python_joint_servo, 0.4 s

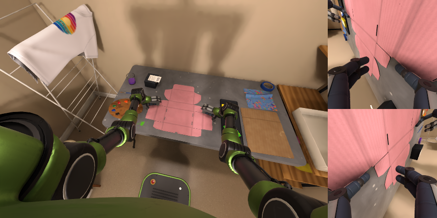R joints 10 30 50 11 -66 -81, 711 -202 801, 41 69 -60, 9 62 78, 57, tips 0 -36 145, 12 38 146, -12 38 146. L joints 10 30 50 11 -66 -82, 712 202 802, 41 -69 -60, -9 62 -78, 57, tips 0 37 145, 12 -37 146, -12 -37 146. Torso joints 656. Base. Camera 107 15 1650, 54 12 -83, 21 -98 0
right.servo_j([0.166, 0.518, 0.871, 0.184, -1.149, -1.422])
right.gripper.move(0.057)
right.move_thumb(0.000, -0.036, 0.145)
right.move_index(0.012, 0.038, 0.146)
right.move_middle(-0.012, 0.038, 0.146)
left.servo_j([0.167, 0.522, 0.866, 0.186, -1.151, -1.423])
left.gripper.move(0.057)
left.move_thumb(0.000, 0.037, 0.145)
left.move_index(0.012, -0.037, 0.146)
left.move_middle(-0.012, -0.037, 0.146)
torso.move(0.656)
base.move(0.000, 0.000, 0.000)

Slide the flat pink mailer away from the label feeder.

right.servo_j([0.190, 0.287, 1.223, 0.181, -1.275, -1.421])
right.gripper.move(0.061)
right.move_thumb(0.000, -0.041, 0.146)
left.servo_j([0.189, 0.289, 1.221, 0.182, -1.279, -1.421])
left.gripper.move(0.060)
left.move_thumb(0.000, 0.039, 0.145)
left.move_index(0.012, -0.038, 0.147)
left.move_middle(-0.012, -0.038, 0.147)
